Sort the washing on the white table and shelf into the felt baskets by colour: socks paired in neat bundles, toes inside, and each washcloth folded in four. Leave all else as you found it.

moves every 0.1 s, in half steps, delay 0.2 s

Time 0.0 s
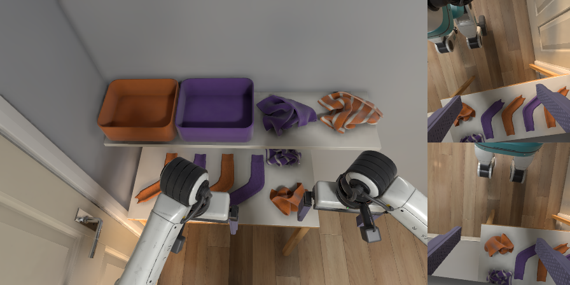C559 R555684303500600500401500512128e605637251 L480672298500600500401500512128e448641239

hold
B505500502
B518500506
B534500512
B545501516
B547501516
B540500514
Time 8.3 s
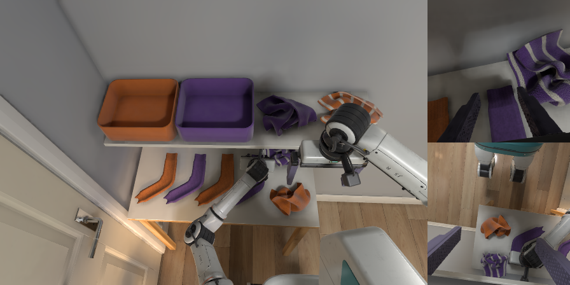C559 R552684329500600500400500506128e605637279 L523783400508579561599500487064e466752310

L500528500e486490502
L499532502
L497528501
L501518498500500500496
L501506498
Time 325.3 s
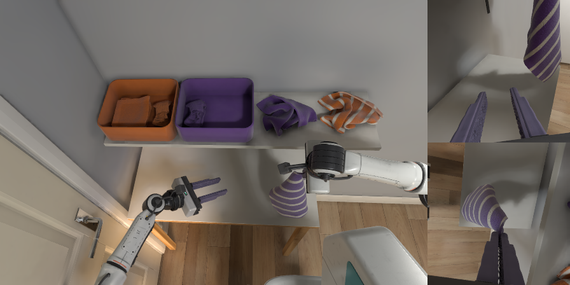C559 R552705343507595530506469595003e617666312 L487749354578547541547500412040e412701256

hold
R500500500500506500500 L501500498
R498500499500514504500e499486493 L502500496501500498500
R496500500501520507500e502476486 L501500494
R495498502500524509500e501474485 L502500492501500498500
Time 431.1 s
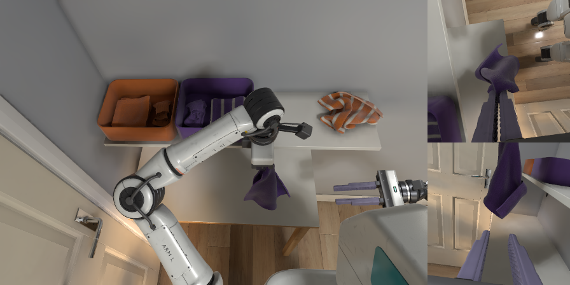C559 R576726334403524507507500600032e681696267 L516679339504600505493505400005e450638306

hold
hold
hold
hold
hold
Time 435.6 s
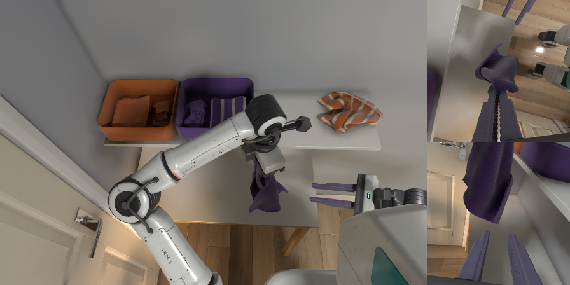C559 R556722335418548533530487594032e678681281 L515679333501600502538502407005e449635303

R471492504503514488500 L500500491498480499500
R471492506503514488500 L498500490500480500500
R471494504503512488500 L497500492499480502500
R474494503503510488500 L497498492497482501500
R479492503503510490500 L499500493498484499500
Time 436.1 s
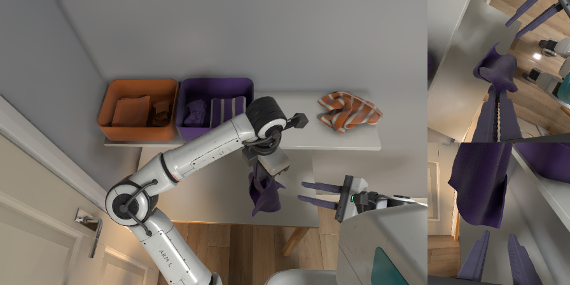C559 R548720336430556544539479589032e668683294 L515679331500600501556501417005e449633301

R484494501503508493500 L498500495500486500500
R488496501503506495500 L500500496500490500500
R493498501
hold
hold
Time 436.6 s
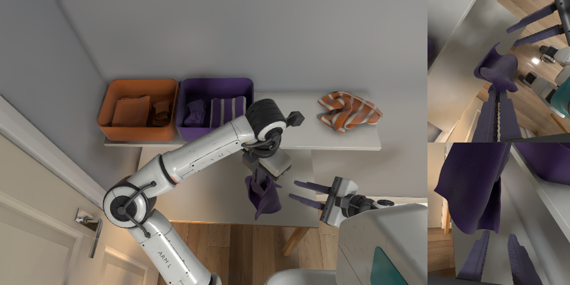C559 R543718337437559551544473586032e660683302 L514679329500600500566500424005e448633300

hold
hold
hold
hold
hold
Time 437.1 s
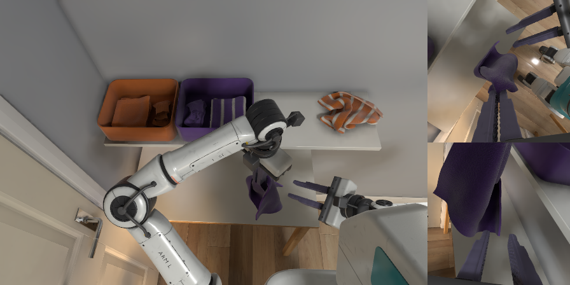C559 R543718337437559551544473586032e660683302 L514679329500600500565500424005e448633300

hold
hold
hold
hold
hold
hold
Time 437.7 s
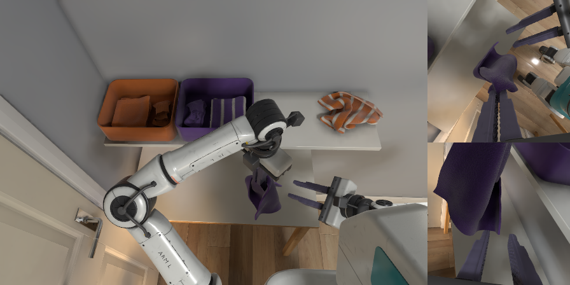C559 R543718337437559551544474586032e660683302 L514679329500600500565500424005e448633300

hold
hold
hold
hold
hold
R496506505500500500497
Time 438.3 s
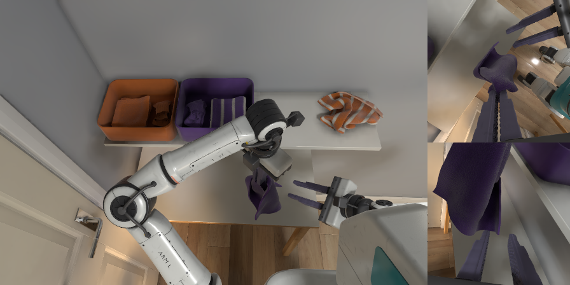C559 R543718337437559551544474586032e660683302 L514679329500600500565500424005e448633300

R489512510500500500495
R482520514
R478522518
R477524520e477510516
R477524520500500500495
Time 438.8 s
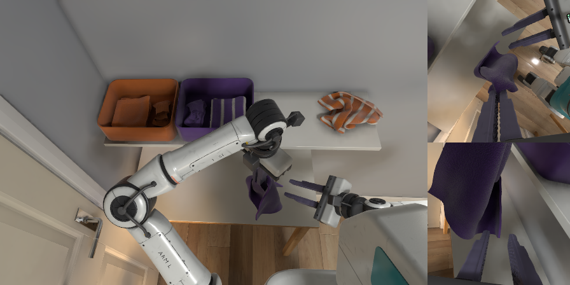C559 R539722340437559550544474586027e657685304 L514679329500600500565500424005e448633300

R477524520
R477524520
R479522516
R482518514500500500497
R488514512
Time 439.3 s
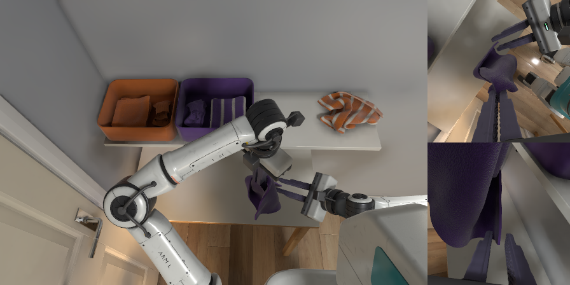C559 R533729345437560550544474586022e650689308 L514679329500600500565500424005e448633300

R491510509
R494504504
R499502502
hold
hold
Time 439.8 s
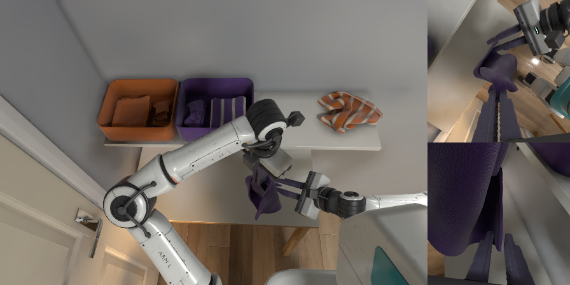C559 R531731347437560550544474586019e648691309 L514679329500600500565500424005e448633300

hold
R500500500500500500493
hold
hold
hold
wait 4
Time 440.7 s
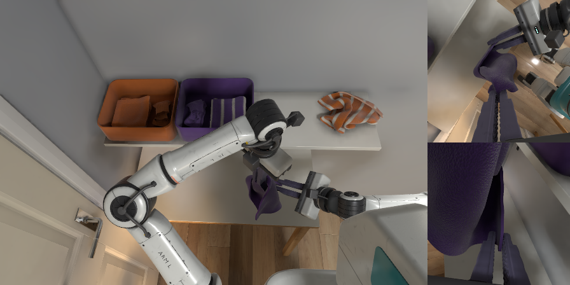C559 R531731347437560550544474586012e648691309 L514679329500600500565500424005e448633300

hold
hold
R500500500500500500497
hold
hold
hold
R500500500500500500497
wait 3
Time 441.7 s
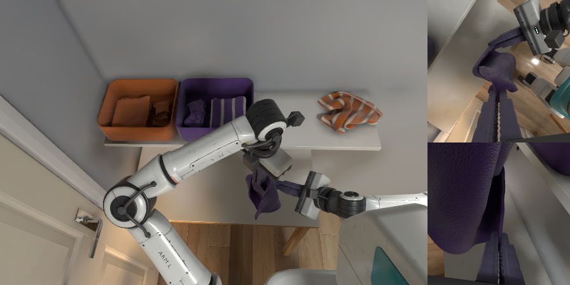C559 R531731347437560550544474586003e648691309 L514679329500600500565500424005e448633300

hold
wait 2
R503498499 L497500501
R511490496498498495500 L489508504501502494500
R519482493494498488500 L479518507503508488500
R527476491490496484500 L468526511507512481500
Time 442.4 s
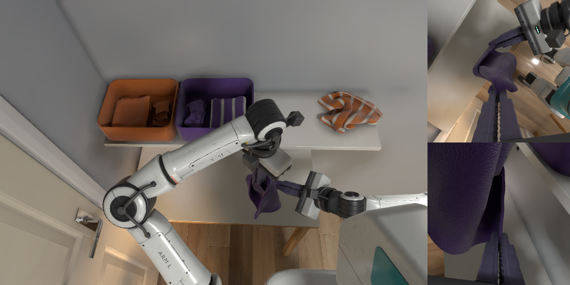C559 R532730347438561550543473586003e649689309 L514679329502600501565499424005e446634300

R537470489487494480500e511430501 L461532512508516475500
R541466489488494479500 L457534515509518473500
R542468487487494476500 L457532515508518475500
R542468487487494476500 L459532516508516475500
R540466486486494478500 L462534515508516475500
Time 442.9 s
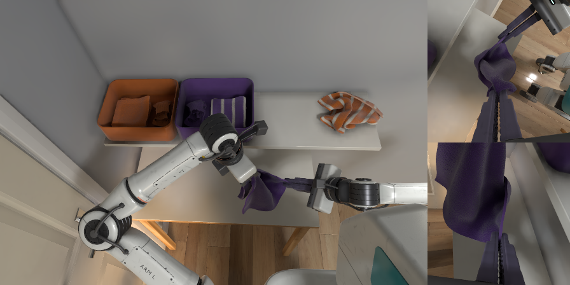C559 R542722344449576540534475591003e651673309 L503688333524597506552492415005e428650290

R528460487486494478500 L472538513509518473500
R516454490486494478497 L486544511510518474500
R511452492487494476500 L491546509510518474500
R509452491487494476500e458444509 L494546508509518473500
R507450490486494478507 L494546508509518473500
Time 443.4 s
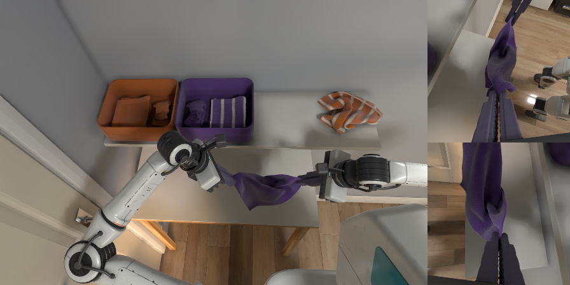C559 R549710341465590527524481595003e646659310 L496699337549587508534489407005e418665277

R507448490486494478507 L496546509510518474500
R504450491486494478500 L503546508510518476500
R499452493488494479500 L511546505508518475500
R487452496488494479500 L525544503508516475500
R478452496490494480500 L539542503510516476500
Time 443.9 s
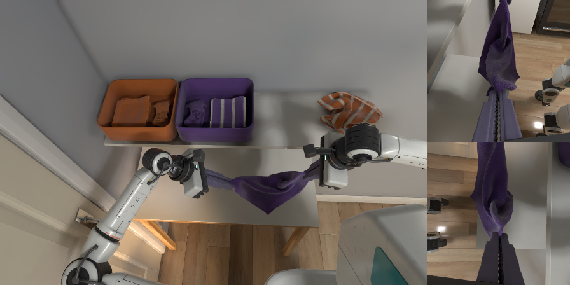C559 R550696339484598514515489598003e633647312 L497712339570571504515490402005e415673270

R475454497490494480500 L544542501509516478500
R474454499489496481500e417458489 L544540501509514478500
R476458499491496482500e424456479 L541536502508514479507
R480462499494496486500e432462476 L533532500506512483500e510506529
R485472499494496488500e443472479 L527524500506510487500
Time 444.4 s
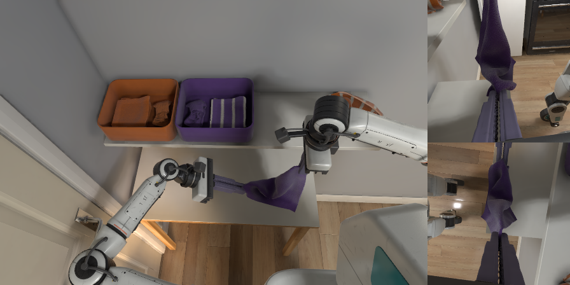C559 R544683338502600502509497600003e610636310 L508723339584554497499497400005e416676275

R489480499497498492500e459482484 L520516501505506489500
R496488500e481492493
Re496496498 L503502499
R500500500500500500500
hold
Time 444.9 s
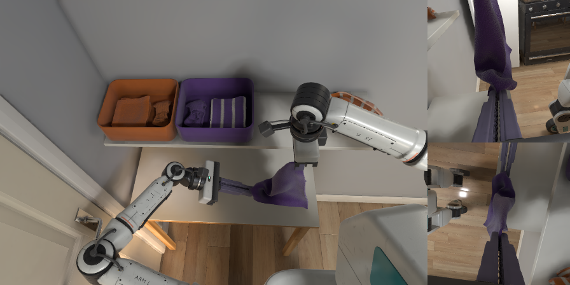C559 R541678337508600500507499600003e601631306 L512727339588547495494500400005e418677279

L500500500500502500500
hold
hold
hold
hold
